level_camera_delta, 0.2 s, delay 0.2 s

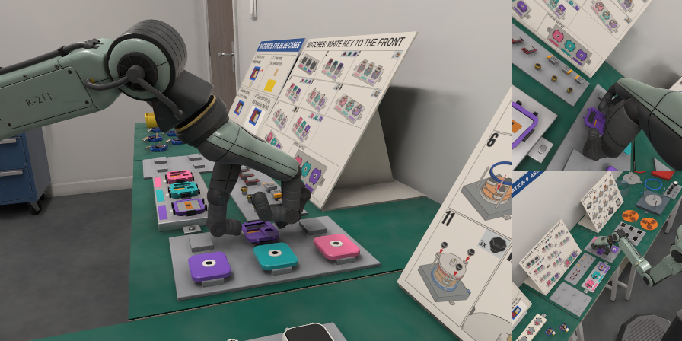R -3 239 512, 0 100 0, 95 0 30, 28, tips 22 23 129, 22 89 131, 8 53 90, -14 48 80. Camera 1050, -1 28 96, 100 3 0

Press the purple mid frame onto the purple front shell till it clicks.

R500501500500500500497t500503500i500496500m500500500r500500500
